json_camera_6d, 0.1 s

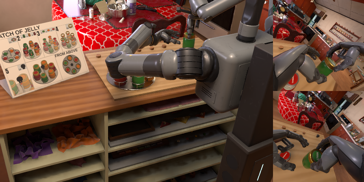R 278 -300 1678, -4 84 55, 16 -54 83, 50, tips 20 13 124, 27 80 125, 6 79 124, -14 43 56. L 213 -272 1689, 96 25 10, -5 54 -84, 70, tips 16 -5 124, 28 -91 125, 6 -91 125, -13 -41 59. Base. Camera 870, 4 -84 -54
{"right": {"position": [0.278, -0.300, 1.678], "rotation": [-0.987, -0.120, 0.109, 0.157, -0.536, 0.830], "gripper": 0.050, "thumb": [0.020, 0.013, 0.124], "index": [0.027, 0.080, 0.125], "middle": [0.006, 0.079, 0.124], "ring": [-0.014, 0.043, 0.056]}, "left": {"position": [0.213, -0.272, 1.689], "rotation": [0.266, -0.804, -0.531, -0.052, 0.538, -0.841], "gripper": 0.070, "thumb": [0.016, -0.005, 0.124], "index": [0.028, -0.091, 0.125], "middle": [0.006, -0.091, 0.125], "ring": [-0.013, -0.041, 0.059]}, "base": [0.000, 0.000, 0.000]}

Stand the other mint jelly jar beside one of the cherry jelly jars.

{"right": {"position": [0.259, -0.298, 1.673], "rotation": [-0.994, -0.092, 0.065, 0.105, -0.541, 0.834], "gripper": 0.035, "thumb": [0.020, 0.043, 0.117], "index": [0.027, 0.066, 0.123], "middle": [0.005, 0.064, 0.120], "ring": [-0.013, 0.043, 0.056]}, "left": {"position": [0.160, -0.275, 1.656], "rotation": [0.363, -0.781, -0.508, -0.017, 0.540, -0.842], "gripper": 0.093, "thumb": [0.017, 0.007, 0.123], "index": [0.029, -0.101, 0.125], "middle": [0.006, -0.104, 0.125], "ring": [-0.013, -0.040, 0.065]}, "base": [0.000, 0.000, 0.000]}
